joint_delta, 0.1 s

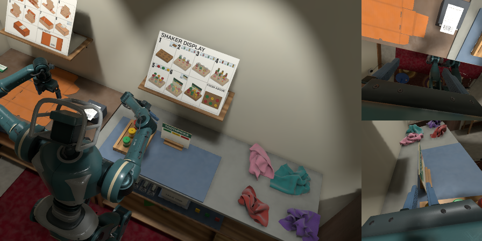R joints 96 -6 -122 52 -103 111 135, 564 -145 151, 8 -84 -54, -99 -10 1, 22. L joints 114 79 -83 117 -71 115 -137, 332 361 302, 0 0 -100, 0 -100 0, 110. Torso joints 329. Base. Camera -507 -572 1566, 62 16 -77, 39 -91 12

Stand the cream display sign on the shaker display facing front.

R480477487430501523491500 B500500500
